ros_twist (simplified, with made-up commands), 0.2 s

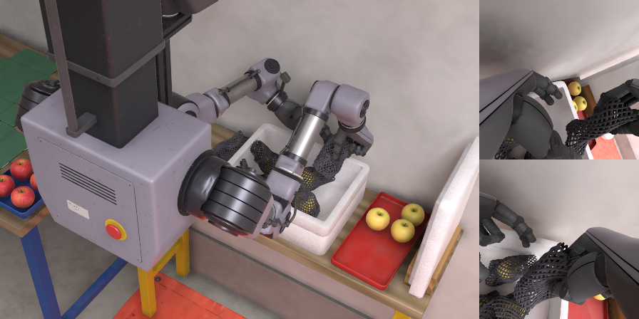R 571 -212 214, -23 23 -95, 90 -31 -30, 3, tips 15 38 125, 21 56 125, 5 55 125, -11 40 65, -27 38 58. L 605 -133 197, -58 -77 -25, -77 43 48, 83, tips 15 2 124, 25 -95 125, 5 -96 125, -11 -40 66, -27 -38 60. Base. Camera -654 -622 1376, 63 36 -69, 52 -85 3

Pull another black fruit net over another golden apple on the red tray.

right_twist: {linear: {x: 0.082, y: 0.118, z: 0.012}, angular: {x: 0.00, y: 0.00, z: 0.00}}
right_gripper: {position: 0.000}
right_thumb: {thumb_x: 0.000, thumb_y: 0.000, thumb_z: 0.000}
right_index: {index_x: 0.000, index_y: 0.000, index_z: 0.000}
right_middle: {middle_x: 0.000, middle_y: 0.000, middle_z: 0.000}
right_ring: {ring_x: 0.000, ring_y: 0.000, ring_z: 0.000}
right_little: {little_x: 0.000, little_y: 0.000, little_z: 0.000}
left_twist: {linear: {x: 0.002, y: -0.004, z: 0.000}, angular: {x: 0.00, y: 0.00, z: 0.00}}
left_gripper: {position: 0.082}
left_thumb: {thumb_x: 0.000, thumb_y: 0.000, thumb_z: 0.000}
left_index: {index_x: 0.000, index_y: 0.000, index_z: 0.000}
left_middle: {middle_x: 0.000, middle_y: 0.000, middle_z: 0.000}
left_ring: {ring_x: 0.000, ring_y: 0.000, ring_z: 0.000}
left_little: {little_x: 0.000, little_y: 0.000, little_z: 0.000}
cmd_vel: {linear: {x: 0.000, y: 0.000}, angular: {z: 0.00}}
